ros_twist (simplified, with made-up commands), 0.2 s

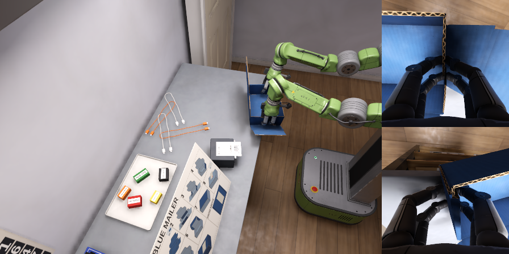R 587 -106 24, 21 21 -96, -11 98 19, 5, tips 18 -8 142, 18 13 143, -18 19 144, -18 -1 143. L 549 130 35, 5 1 -100, -25 97 0, 0, tips 19 3 146, 18 -9 146, -18 -6 145, -18 7 145. Base. Camera 579 966 1036, 27 -55 -79, -94 -32 -9

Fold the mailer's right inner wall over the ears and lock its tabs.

right_twist: {linear: {x: -0.002, y: -0.001, z: 0.001}, angular: {x: 0.00, y: 0.00, z: 0.00}}
right_gripper: {position: 0.000}
right_thumb: {thumb_x: 0.000, thumb_y: 0.000, thumb_z: 0.000}
right_index: {index_x: 0.000, index_y: 0.000, index_z: 0.000}
right_middle: {middle_x: 0.000, middle_y: 0.000, middle_z: 0.000}
right_ring: {ring_x: 0.000, ring_y: 0.000, ring_z: 0.000}
left_twist: {linear: {x: 0.000, y: 0.000, z: -0.029}, angular: {x: -0.04, y: 0.18, z: 0.00}}
left_gripper: {position: 0.000}
left_thumb: {thumb_x: 0.000, thumb_y: 0.000, thumb_z: 0.000}
left_index: {index_x: 0.000, index_y: 0.000, index_z: 0.000}
left_middle: {middle_x: 0.000, middle_y: 0.000, middle_z: 0.000}
left_ring: {ring_x: 0.000, ring_y: 0.006, ring_z: 0.001}
cmd_vel: {linear: {x: 0.000, y: 0.000}, angular: {z: 0.00}}
